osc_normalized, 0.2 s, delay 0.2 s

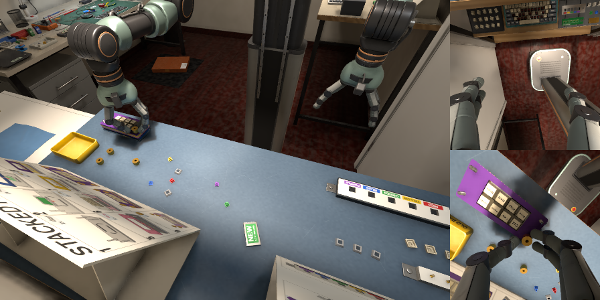R 422 -279 49, 0 0 -100, -63 77 0, 19, tips 0 -18 145, 12 17 146, -12 19 146. L 173 263 62, -1 -1 -100, -13 -99 1, 126, tips 0 75 145, 12 -74 147, -12 -74 147. Base. Camera 757 151 471, -61 -27 -75, -37 93 -3

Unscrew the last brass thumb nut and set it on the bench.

[0.000, 0.001, 0.021, 0.000, 0.000, -0.132, 0.67, 0.000, 0.000, 0.000, 0.000, 0.000, 0.000, 0.000, 0.000, 0.000, 0.000, 0.000, 0.000, 0.000, 0.000, 0.000, -1.00, 0.000, 0.000, 0.000, 0.000, 0.000, 0.000, 0.000, 0.000, 0.000, 0.000, 0.000, 0.000]
